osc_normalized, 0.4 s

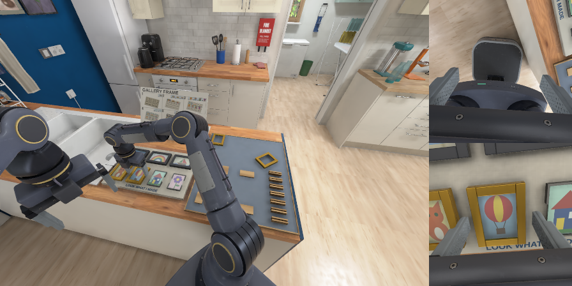R 597 -177 50, 1 0 -100, -88 -47 -1, 84. L 378 -5 281, 0 0 -100, 0 -100 0, 110. Base. Head -50 42. Camera 28 -65 645, 47 -57 -67, -77 -64 0

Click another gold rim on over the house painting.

[-0.350, -0.408, 0.168, -0.004, 0.003, -0.167, -0.60, 0.000, 0.000, 0.000, 0.000, 0.000, 0.000, -1.00, 0.000, 0.000, 0.000, 0.000, 0.000]
